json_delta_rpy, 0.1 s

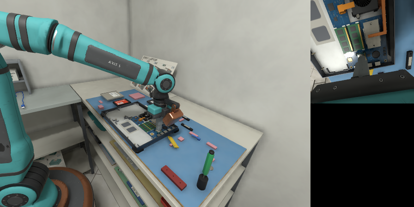R 626 -135 46, 0 0 -100, 98 19 0, 0. Camera 328 -593 431, 46 78 -43, 87 -49 5

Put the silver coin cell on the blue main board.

{"arm": {"position": {"x": 4.5, "y": -18.1, "z": 3.0}, "rotation": {"roll": 0.1, "pitch": -0.3, "yaw": 0.0}, "grip": 0.26}}
